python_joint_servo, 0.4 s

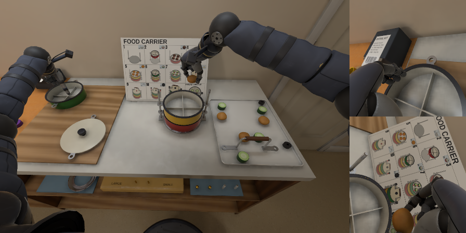R joints 97 15 -84 79 78 -64 8, 618 52 1066, 18 -12 -98, 56 83 0, 22, tips 15 20 124, 15 70 126, 7 44 68, -10 41 60, -21 41 54. L joints 61 59 -40 50 39 -70 41, 596 689 940, 0 0 -100, -55 -83 0, 96, tips 15 15 121, 21 -109 122, 4 -109 124, -12 -110 120, -28 -107 100. Torso joints 671. Base. Head 12 48. Camera 127 16 1381, 66 14 -74, 21 -98 0
right.servo_j([1.689, 0.257, -1.468, 1.384, 1.363, -1.113, 0.134])
right.gripper.move(0.022)
right.move_thumb(0.015, 0.020, 0.124)
right.move_index(0.015, 0.070, 0.126)
right.move_middle(0.007, 0.044, 0.068)
right.move_ring(-0.010, 0.041, 0.060)
right.move_little(-0.021, 0.041, 0.054)
left.servo_j([1.072, 1.028, -0.703, 0.871, 0.685, -1.220, 0.722])
left.gripper.move(0.096)
left.move_thumb(0.015, 0.015, 0.121)
left.move_index(0.021, -0.109, 0.122)
left.move_middle(0.004, -0.109, 0.124)
left.move_ring(-0.012, -0.110, 0.120)
left.move_little(-0.028, -0.107, 0.100)
torso.move(0.671)
base.move(0.000, 0.000, 0.000)
head.move(0.210, 0.836)

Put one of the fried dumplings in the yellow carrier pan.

right.servo_j([1.602, 0.268, -1.505, 1.415, 1.274, -1.044, 0.168])
right.gripper.move(0.018)
right.move_thumb(0.015, 0.022, 0.124)
right.move_index(0.016, 0.067, 0.125)
right.move_middle(0.007, 0.044, 0.071)
right.move_ring(-0.010, 0.041, 0.062)
right.move_little(-0.021, 0.040, 0.057)
left.servo_j([1.073, 1.027, -0.703, 0.869, 0.684, -1.219, 0.721])
